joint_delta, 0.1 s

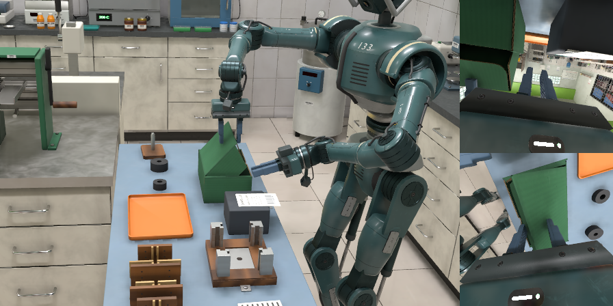R joints 94 13 -102 78 -82 80 -15, 498 -20 1018, -2 0 -100, 98 -20 -2, 41. L joints 60 48 -107 124 -29 -70 99, 467 131 973, 94 -19 -29, 22 97 8, 16. Torso joints 482. Base. Camera 1056 1581 1656, -31 -88 -37, -95 31 4

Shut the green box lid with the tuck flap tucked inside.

R500500500500500501501499 L500500501501502499499500 B500500500
